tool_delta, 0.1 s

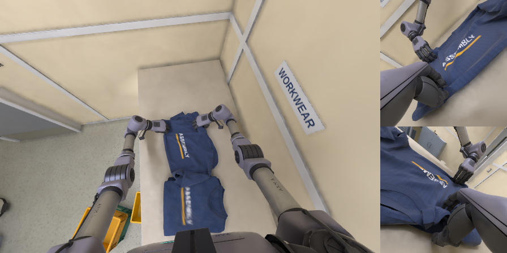R 75 852 323, -6 100 -1, -99 -6 -12, 57, tips 16 10 124, 24 83 125, 5 83 125, -14 83 122, -36 83 110. L -184 849 289, 9 99 6, -99 10 -11, 0, tips 17 -46 121, 22 -60 126, 5 -57 125, -11 -51 122, -29 -52 109. Base. Camera 868, 0 93 36, 100 0 0

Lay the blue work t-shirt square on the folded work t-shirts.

R501500504500500500496t499504500i500497500m500499500r500497500l501499500 L500500501t505467479i498528487m500514493r500500499l500500500 B500500500
